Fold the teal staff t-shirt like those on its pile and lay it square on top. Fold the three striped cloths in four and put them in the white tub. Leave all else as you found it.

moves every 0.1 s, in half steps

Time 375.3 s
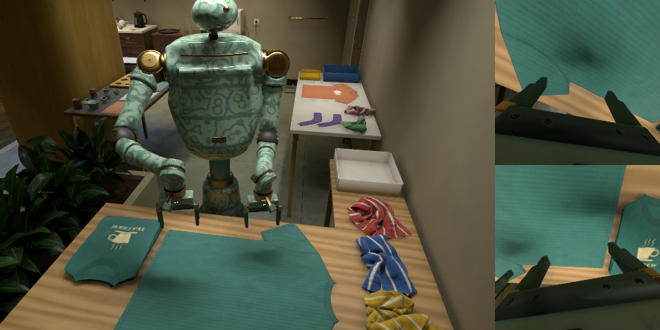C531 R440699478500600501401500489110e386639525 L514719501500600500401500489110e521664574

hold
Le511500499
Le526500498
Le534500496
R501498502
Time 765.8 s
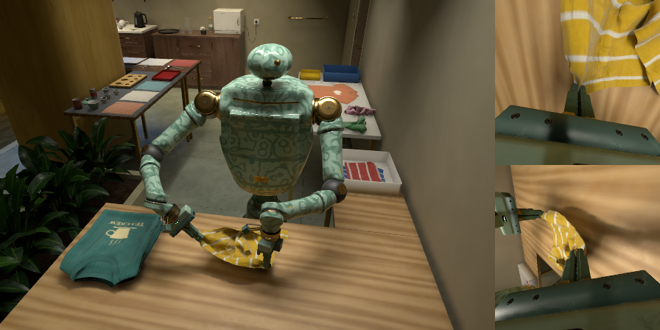C531 R457719484568572489428564473002e400673559 L517732464493599490537512592003e582684508

R507438496472484494500 L523420508489492508500
R507436496469484494500 L523418508489492508500
R505436497469484494500 L522416507488492507500
R505436497471486493500 L520418508487494505500
R507430496471486493500 L520416508485494506500
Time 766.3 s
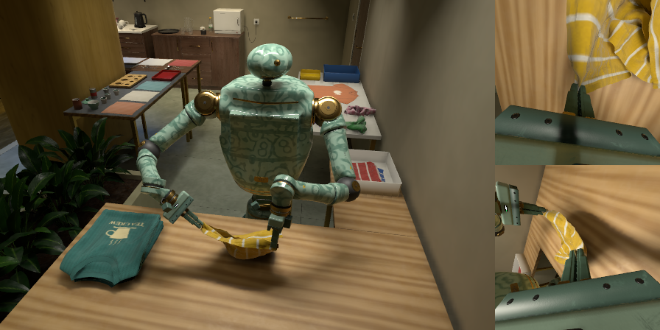C531 R458702482574565481437556447002e397670562 L523711466487597478529525592003e593680506

R507430496472484494500e496496505 L520418508485494506500
R507432496470484495500e498498501 L520418508485494506500
R506432494471486493500e498498501 L519418506485494506500
R504430495471486493500 L517416502485494506500
R506430494470484495500 L518416500485494506500e517458477
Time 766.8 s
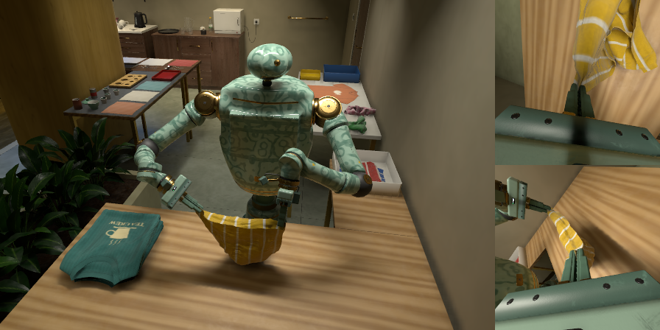C531 R460683481580554475449542425002e396668562 L528689468483591463522540589003e601671501

R508430494470484495500 L518416495485494506500e517456477
R510432490471486493500 L517418493485496506500e517452477
R510432488471486493500 L518416491482496505500e518448479
R509428486469484494500 L518416488481496503500e515448481
R508430485470484495500 L516418487481496503500
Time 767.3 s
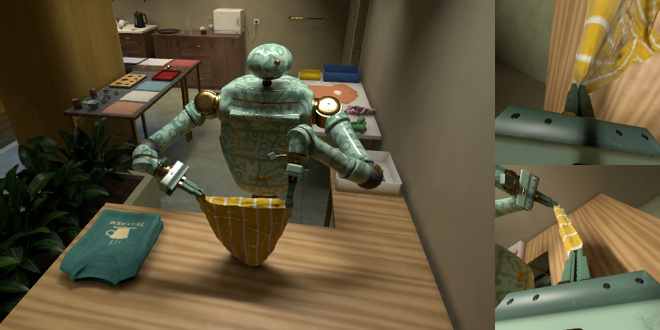C531 R462665478586543474462521410002e397668558 L532666466481584449516554582003e605658495

R507428483470486495500 L515416485480496506500
R506428481471486493500 L511418483482498505500
R502426478471486493500 L508420480484498504500
R501424472472486494500 L505422475483498502500e505444488
R500422466470486495500 L504422469485500501500
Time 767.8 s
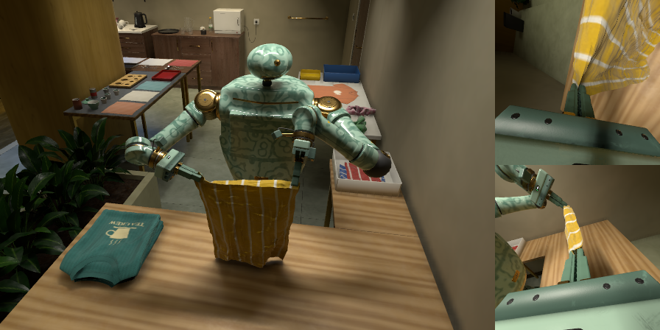C531 R463645472592531476476497403002e401664546 L535645461479573435512568573003e607643491

R498422462470486495500 L502422461486500503500
R498428462472488494500 L499428460486500503500
R498454476482492496500 L498456474
hold
L501498502
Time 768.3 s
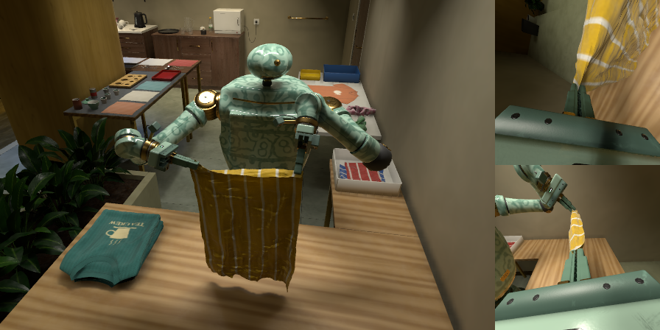C531 R463631465595523480484479404002e406658535 L535631453478567429511574567003e605637489

hold
hold
R500498500
hold
hold
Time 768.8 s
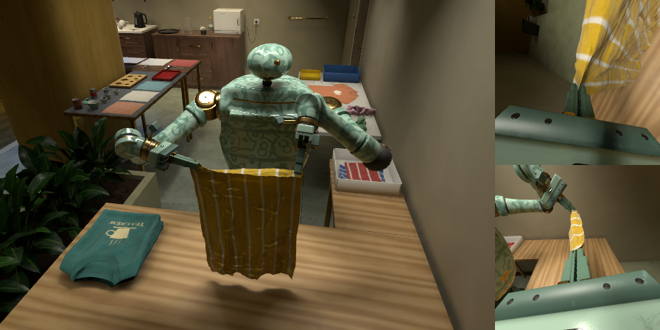C531 R463630465595523479484479404002e406658535 L535631453478567429511574566003e605637490

hold
hold
hold
hold
hold
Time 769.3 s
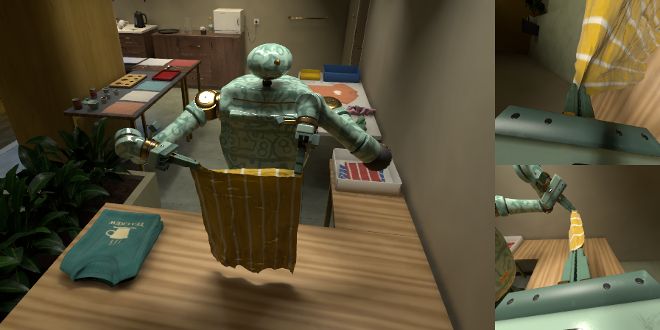C531 R463630465595523479484479404002e406658535 L535631453478567429511574566003e605637490

hold
hold
hold
hold
hold
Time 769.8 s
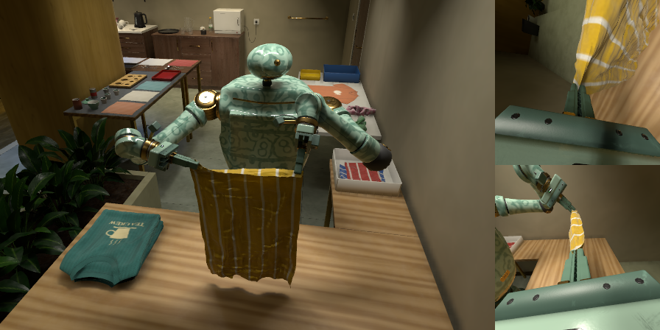C531 R463630465595523479484479404002e406658535 L535631453478567429511574566003e605637490

hold
hold
hold
hold
hold
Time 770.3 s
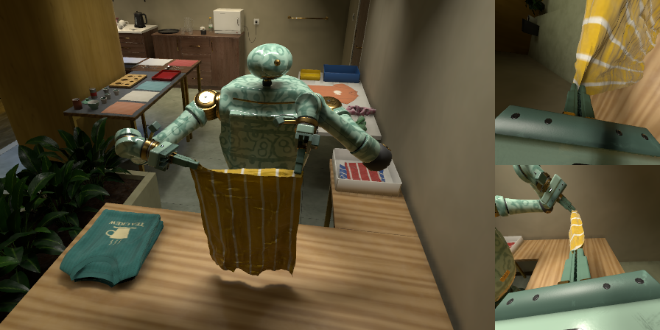C531 R463630465595523479484479404002e406658535 L535631453478567429511574566003e605637490

hold
hold
hold
hold
hold
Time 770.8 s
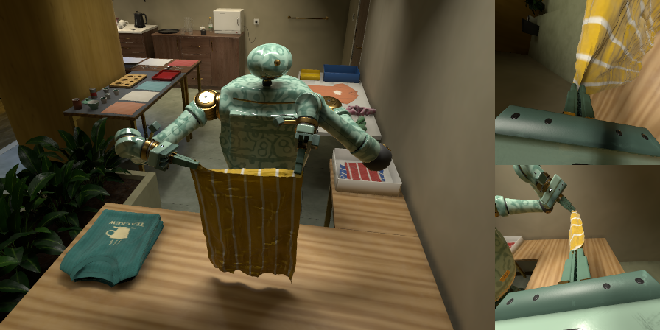C531 R463630465595523479484479404002e406658535 L535631453478567429511574566003e605637490

hold
hold
hold
hold
hold
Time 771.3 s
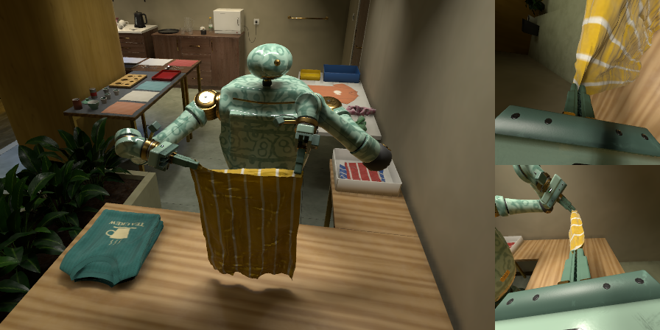C531 R463630465595523479484479404002e406658535 L535631453478567429511574566003e605637490

hold
hold
hold
hold
hold
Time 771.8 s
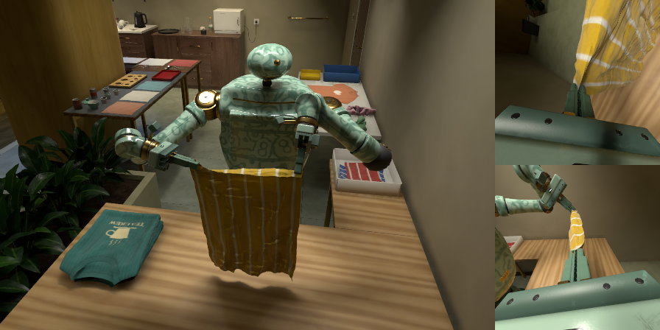C531 R463630465595523479484479404002e406658535 L535631453478567429511574566003e605637490

hold
hold
hold
hold
hold
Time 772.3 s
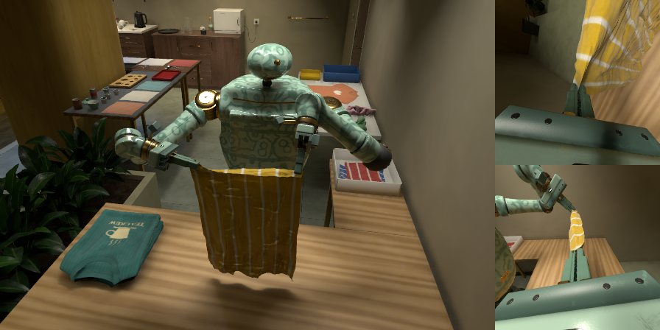C531 R463630465595523479484479404002e406658535 L535631453478567429511574566003e605637490

hold
hold
hold
hold
hold
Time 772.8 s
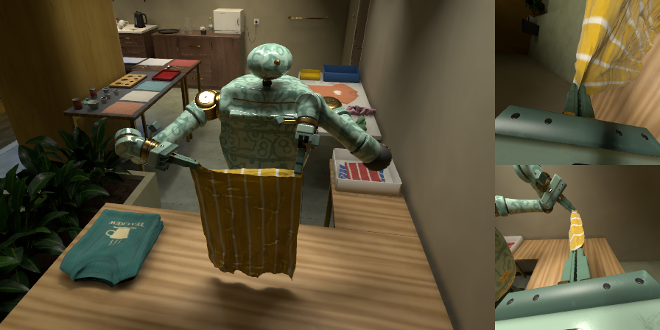C531 R463630465595523479484479404002e406658535 L535631453478567429511574566003e605637490

hold
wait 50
R493496474 L498500474e482524496
R488492448 L494504446
R487494434501500502500 L495510435
R489496440 L496512441
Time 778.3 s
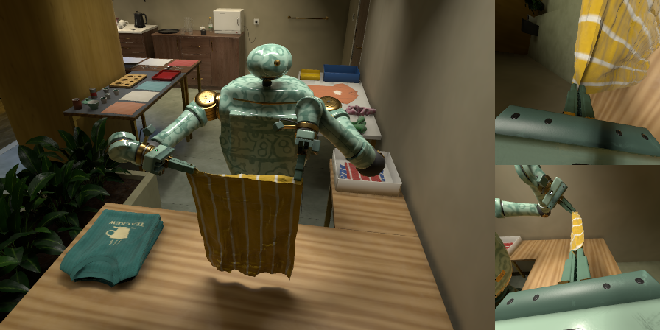C531 R461630455595523480485480403002e410654529 L534632444478567429511574567003e600643489

R489500449 L496516450
R490510456 L494522455
R493530461 L494534460
R496546471 L496546468
R497554495 L500552491502500499500e500540513
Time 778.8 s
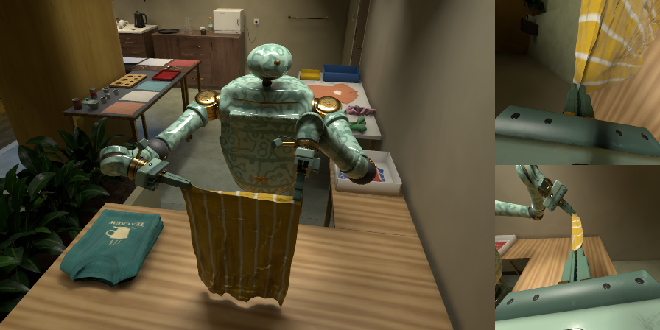C531 R459636444595524480485480403002e417649522 L532640432478567429511574567003e595651490

R501552520 L504552516504500500500e508538516
R503544535 L507544535506500499500
R506536545 L509536543508500498500
R508528553 L509530550510500497500
R508524557 L511526558512498498500
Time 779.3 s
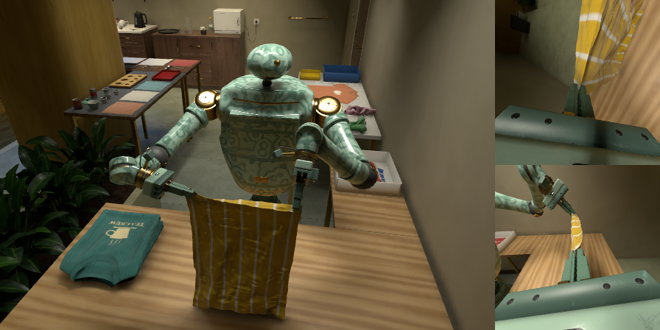C531 R460647452595524479484479404002e412662531 L533652440478572434512569571003e599658493

R507522560 L511526560512498498500
R507524560 L511526560514500497500
R508528557504498498500 L511528558516500496500
R507528555506498499500 L510530556517500498500
R507530555 L511532558519500497500e523492506
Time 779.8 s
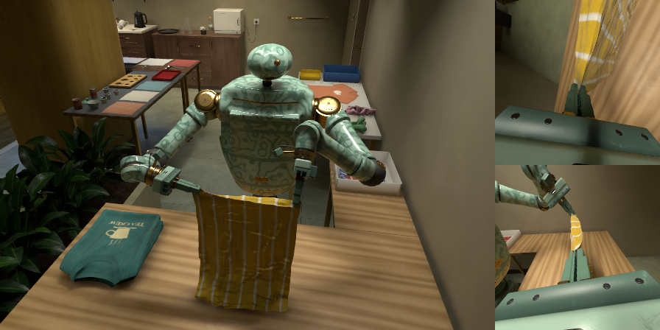C531 R463654467595524480484482403002e407671544 L536659456480580444513559580003e607655495

R507530555504500500500 L511532558519500497500
R508530553506500499500 L510534556519500497500
R508530553506498499500 L511532555519500497500
R508530553504498500500 L511532555519500497500
R508532553504500500500 L509532554519500497500
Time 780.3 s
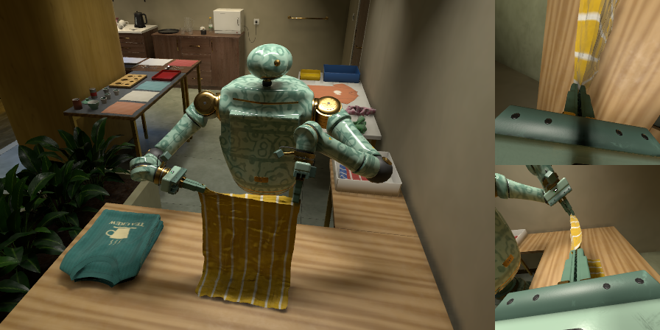C531 R465663481595524481484486402002e404677558 L538668470482589457514545588003e612654497

R506532554506500499500 L510532553519500497500e513498507
R506532554506498499500 L510532553520500496500e508502507
R508532553508498498500 L509534552522500495500
R508532553511498499500e500512550 L509532550522500495500
R508532553511500499500 L509532552522500495500
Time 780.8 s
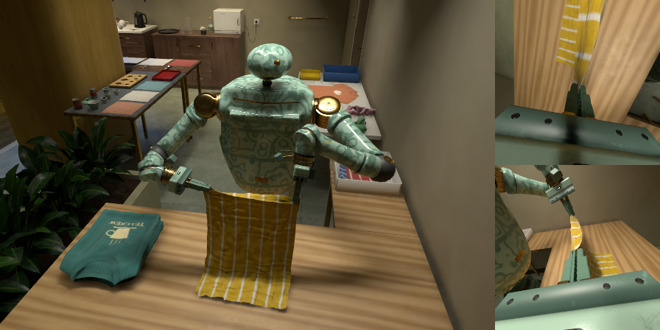C531 R467672494595524482484493402002e403681572 L540677484485595474516528595003e615654498

R508534553511500499500 L509532552523500497500
R507534551511498499500 L510532549523500497500
R507534551511498499500 L510532549524500494500
R507534551511498499500 L508532548524500494500
R508534553511500499500 L508532548523500497500e504518512
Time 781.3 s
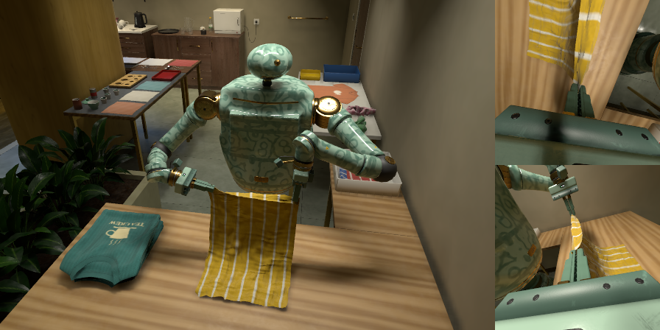C531 R469681508596524485484503401002e403682586 L543686497489599495516507598003e617655500

R507534551511500499500 L509530547523500497500e505522513
R509534550511498499500 L509530547523500497500
R508534548511498499500 L508530545522500495500
R509534550511500499500 L507530544522500495500
R506534549511500499500 L507530544523500497500
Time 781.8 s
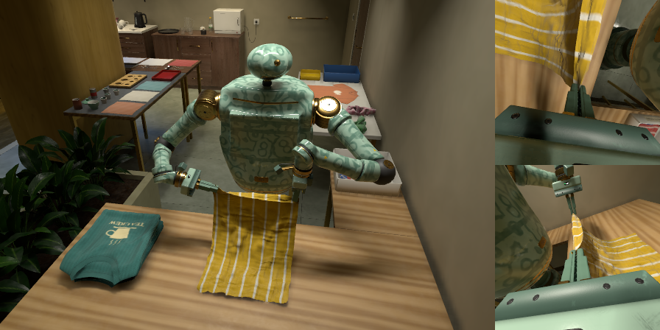C531 R471691521596524487484512402002e405682599 L545695509492598515516486598003e619661504

R507532546511500499500 L508528541521500498500
R504520529 L506516524512500498500
hold
hold
hold
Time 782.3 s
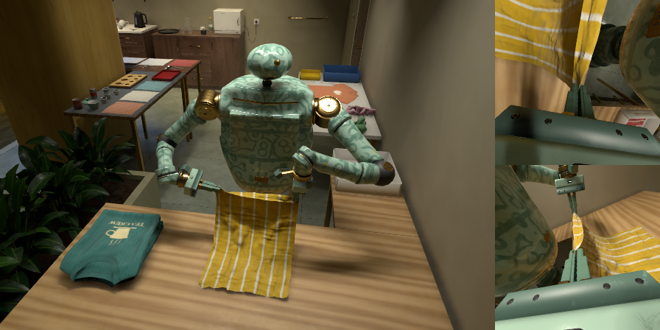C531 R472695527596524488484517403002e406681605 L546699515493596526516476596003e620663506

hold
hold
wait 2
R498504483510506502500 L498508483496500500500
R496508466519514501500 L496514466489500501500e494516506
R493510456523518501500 L494518460487500500500
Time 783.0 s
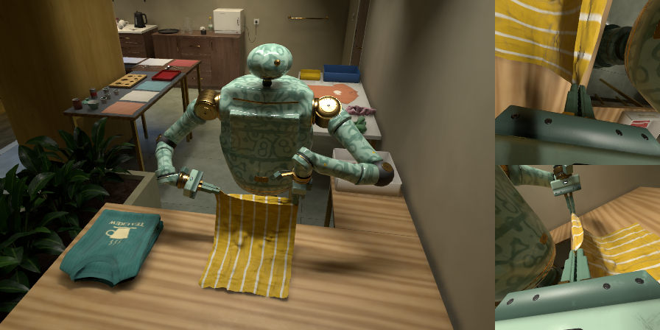C531 R472696524596525485479523405002e406682603 L545700511493597522516480597003e619665506

R491510457523518501500 L494518460487500500500
R492510459523518501500 L493516461488500502500
R493510458523518501500 L493516461486500503500
R493510458523518501500 L494516460486500503500
R493510458523518501500e498504476 L494516460487500500500
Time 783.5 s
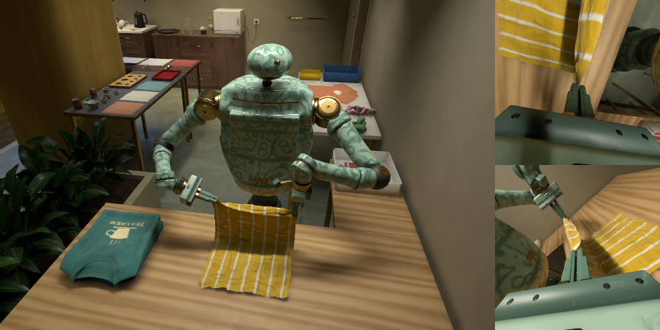C531 R470699512592530476465543417002e404682596 L543705500491599510516492598003e617669508

R493512458523518501500e500504475 L493514458487500500500
R493514458523518501500e497502472 L492514459487500500500
R493512458523518501500e497500472 L493516461487498500500
R492512459522518502500 L493516461485500501500
R493512458522518502500 L493516461485500501500e487526514
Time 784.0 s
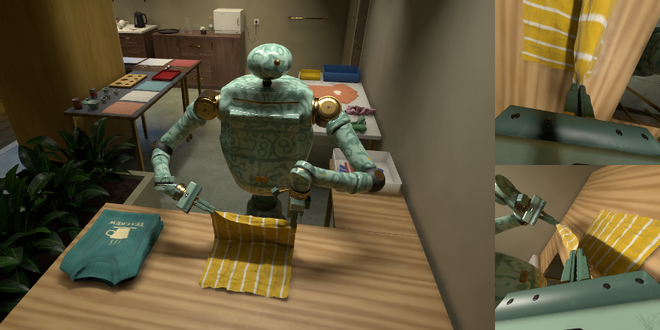C531 R468703500587537469452559435002e404683588 L541709489491600498516504599003e614673509

R494516460523518501500 L495516462487500500500e487526514
R493516458523518501500 L494518463488500502500
R494516460523518501500 L494518463488500502500
R494518460523518501500 L493520465488500502500
R493520461522518502500 L495522464487498500500
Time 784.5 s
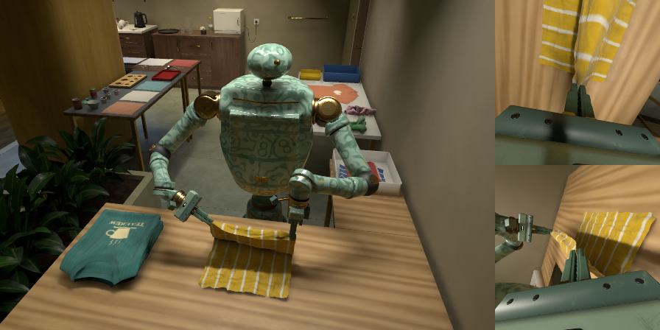C531 R467708489581545464442570458002e404683579 L539714479489599487516515598003e610679513

R493524461522518502500 L495522464488498499500
R494526463523518501500 L494524467489500501500
R495528462523518501500 L494524467488500502500
R495528462523518501500 L494524467487500500500
R494528463524518503500 L495526469488500499500
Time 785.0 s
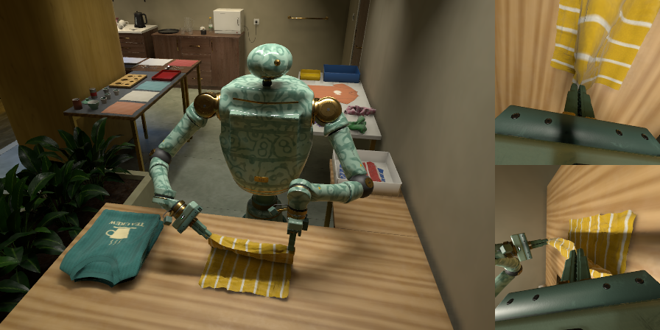C531 R465715478575554462437576484002e406683569 L538721469489596476516525595003e607683515

R494530463522516504500 L495526469489500501500
R494534463522516502500 L495526469489500501500
R495536464523518501500 L496528471489500501500
R493536465523520501500 L495528473489500501500
R494538467523518501500 L495528473489500501500
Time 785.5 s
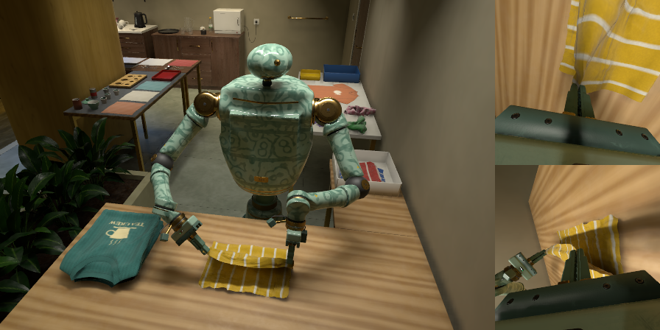C531 R463724468568563463436576511002e410683559 L536729461489594467515534593003e604686516

R495542469522516502500 L495530473489500501500
R495540469520516503500 L496528475489500501500
R499524480513512502500 L497518486
R499508494
hold
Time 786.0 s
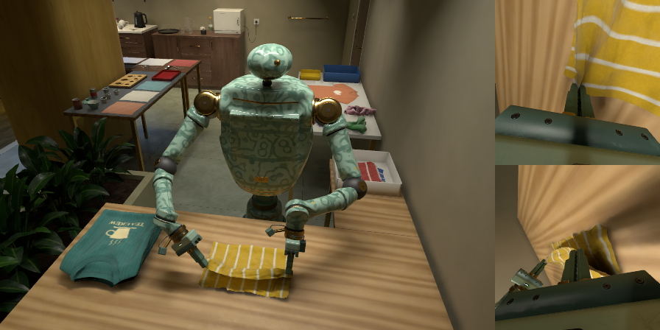C531 R463732462563569465437572529002e415684552 L535735456488591461515540590003e602687517

R499498503500500500500
hold
hold
R498510492502500499500 L497522481
R496518484504502500500 L493544465504498498500
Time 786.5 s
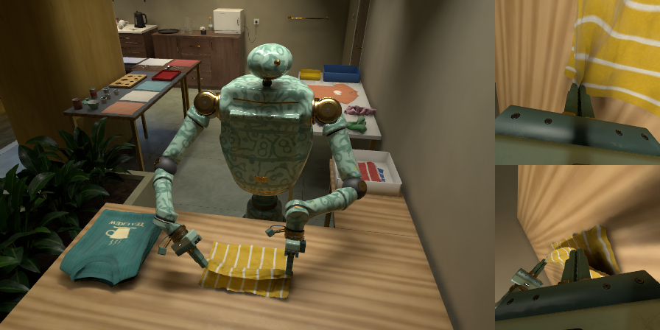C531 R462733462563569466437572529002e415684551 L535737455488591461515540590003e601687516

R495522482 L492546468506498499500
R494522485503502501500 L495534482509500500500
R497522490503504501500 L497524495514500497500
R498524492503504501500 L498518501518500495500
R496526493 L497516504520500494500
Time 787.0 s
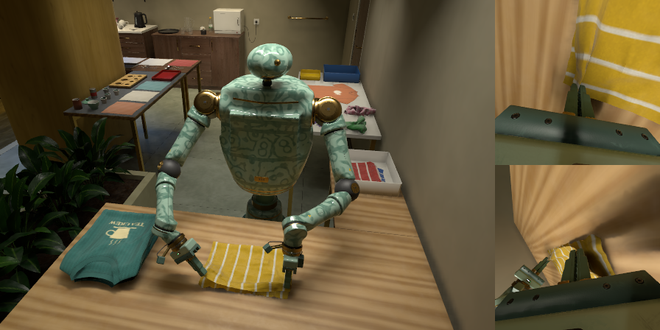C531 R461740458563570466438571533002e420684546 L534746450491595472515529594003e593686512

R497524495 L498512505522500495500
R498524496501502502500 L499510507522500495500
R499524498 L499508507520500496500
R498524501 L500508509521500498500
R499520503 L500508509521500498500
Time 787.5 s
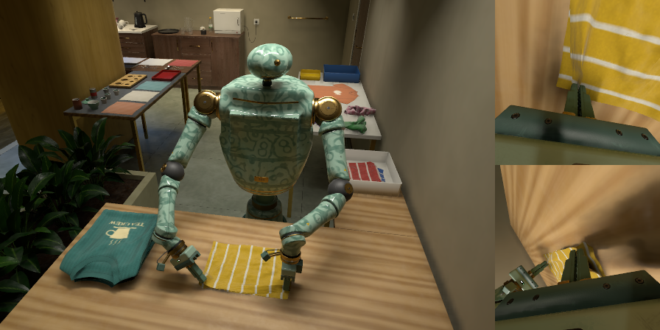C531 R460746457562571466438571534002e424686544 L533749451495600492516509598003e586684508

R501512502 L501508506514500497500
R501502502 L501508502508500498500
L501506502
hold
hold
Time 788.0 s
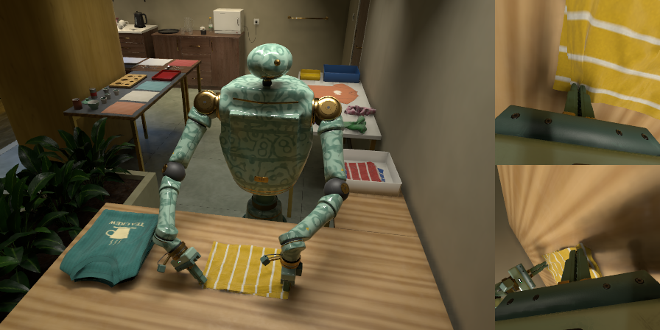C531 R461748457562571466438571534002e424686544 L533751452496600499516501599003e582682507

hold
L501502497500500500508
L499502494500500500517
L498502492
R500500500500500500510 L500502491500500500508
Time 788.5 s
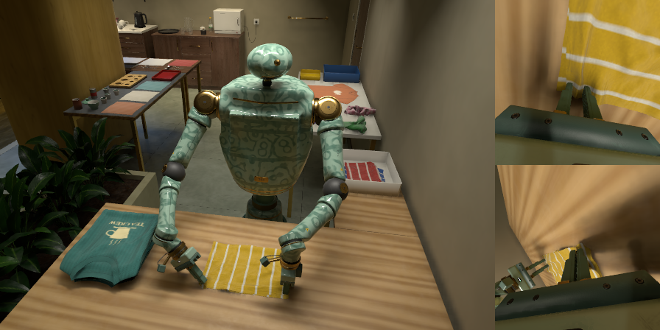C531 R461748457562571466438571534002e424686544 L533751451496600499516501599027e581682506

R504496498 L499502489
R507492496500500500518 L499502489500500500508
R507492496 L500502491
R504492498500500500520 L500502491498498501508
R495496503 L499502489
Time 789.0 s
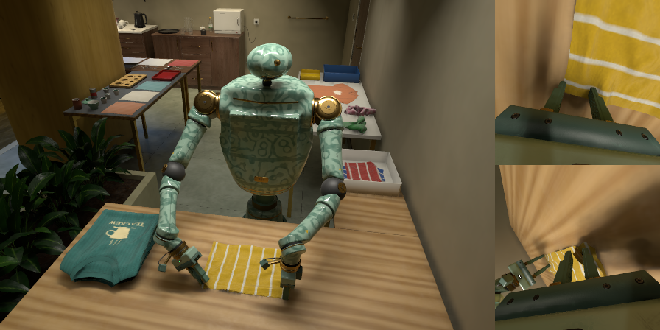C531 R462746457562571466437571533022e424686544 L533751448496600499516501599044e579680505

R484498508 L500502491
R480500513 L499502494
R480500513
R486500508
hold
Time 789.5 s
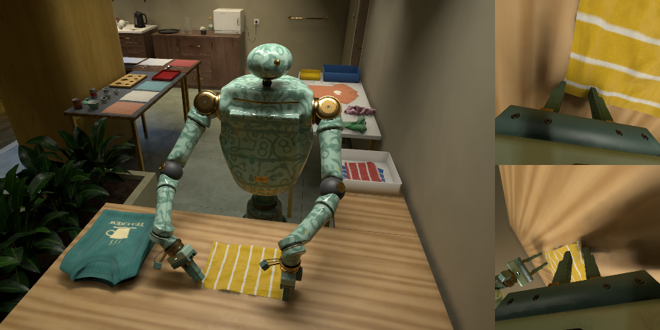C531 R457746459562571466437570533022e422686547 L533751447496600499516501599044e578680504

hold
hold
R485496510502500499503 L500486500
R470490516502500499507 L500468500
R472478515 L500458500
R482464512498500501505 L501458502500500500503
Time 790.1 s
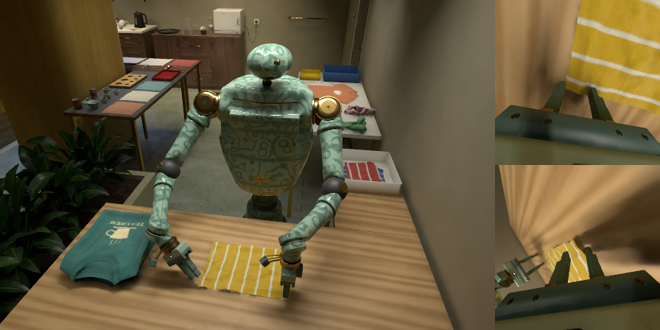C531 R453744461562571467438571534029e418685549 L533745447496600499516502599044e580679504

R485456510 L500458500
R487460509 L500462500
R491476505 L500476500
hold
hold
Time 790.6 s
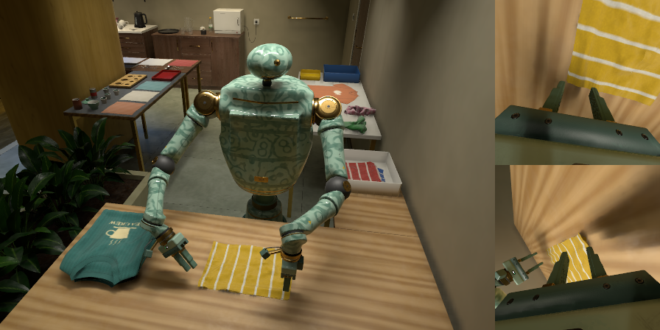C531 R450736463562571466437570534034e413682552 L533738447496600499516502599047e582678503

hold
R505498502492488506503 L499498514500492500500
R510496502485478515500 L498496526499484498503
R512496501483474518500 L497496533500480500500
R512496501483474518500 L497498533500478500503
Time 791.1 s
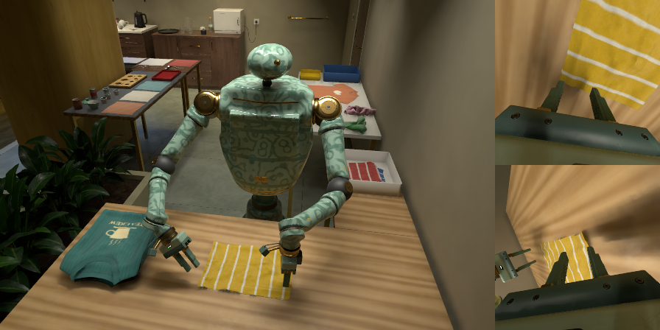C531 R452736463559574468427566516037e413682551 L532737452496600498504502600051e585680505

R512496501483474518500 L495498530500478500500
R512498501483474518504 L494498531502480499500
R512498501483474518500 L494496531502480499500
R512498501483474518500 L495498530500480500504
R512498501484472517500 L494498528500480500500
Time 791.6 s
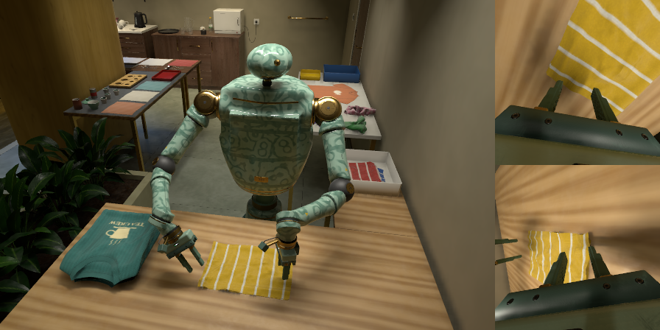C531 R455736463554579470416552486041e414682550 L531737460497600498484502599055e587683508

R513498500484472517504 L493498529500480500500
R513498500484472517500 L492498527500480500500
R512498501487472518500 L491500525500480500503
R513498500486472516500 L491500525501478502500
R512498498486472516503 L489498526501478502500
